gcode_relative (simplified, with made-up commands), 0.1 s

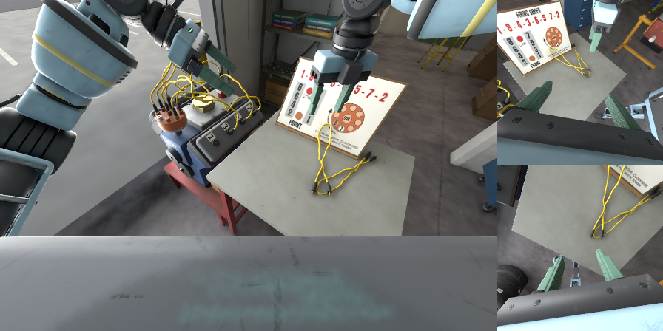R 489 -197 1176, -3 0 -100, 12 -99 0, 60. L 511 44 1241, 1 -77 -64, -100 -1 -1, 100. Base. Head 0 52. Camera 112 0 1418, 62 0 -79, 0 -100 0

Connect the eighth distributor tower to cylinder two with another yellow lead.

T1 G91 G1 X-1.8 Y-7.7 Z-24.5 A-0.1 B3.7 C-3.3 S59.6
